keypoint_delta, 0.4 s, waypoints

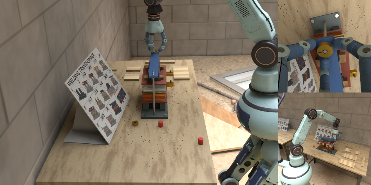R 52 579 1705, -1 100 0, 70 1 -72, 35, tips 0 -25 147, 23 13 147, -22 13 147. Base. Camera 802, -2 43 90, 100 4 0

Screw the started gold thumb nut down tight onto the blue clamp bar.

R500500501509501489490500508t500511500i495497500m505497500
